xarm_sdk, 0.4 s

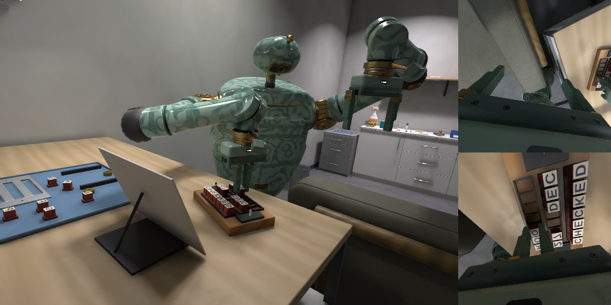R 475 -167 53, -3 1 -100, 31 -95 -2, 17. L 511 142 232, 0 0 -100, 0 -100 0, 110. Base. Camera 1079 -330 301, -95 20 -24, 19 98 6
right.set_servo_cartesian([474.9, -166.9, 52.6, -178.9, 1.4, 18.1])
right.set_gripper_position(129)
left.set_servo_cartesian([511.1, 141.9, 231.7, -180.0, 0.0, 0.0])
left.set_gripper_position(850)
base.move(0.0, 0.0, 0.0)

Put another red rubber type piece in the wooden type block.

right.set_servo_cartesian([475.6, -167.0, 49.6, -178.9, 1.2, 18.1])
right.set_gripper_position(206)
left.set_servo_cartesian([512.3, 142.5, 231.2, -180.0, 0.1, 0.0])
base.move(0.1, 0.0, 0.0)
